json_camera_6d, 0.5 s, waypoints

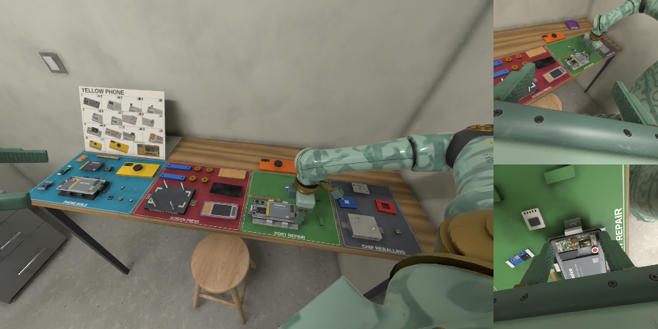R 170 154 616, 0 75 67, -16 66 -74, 65. L -322 16 274, 79 -2 61, 54 49 -68, 110. Base. Camera 567, 0 -74 -67
{"right": {"position": [0.170, 0.154, 0.616], "rotation": [0.986, 0.106, -0.126, -0.165, 0.657, -0.736], "gripper": 0.065}, "left": {"position": [-0.322, 0.016, 0.274], "rotation": [0.286, -0.869, -0.404, 0.540, 0.494, -0.682], "gripper": 0.110}, "base": [0.000, 0.000, 0.000]}

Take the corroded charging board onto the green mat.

{"right": {"position": [0.170, 0.154, 0.616], "rotation": [0.986, 0.105, -0.126, -0.164, 0.655, -0.737], "gripper": 0.045}, "left": {"position": [-0.322, 0.016, 0.273], "rotation": [0.285, -0.869, -0.404, 0.540, 0.494, -0.682], "gripper": 0.110}, "base": [0.000, 0.000, 0.000]}
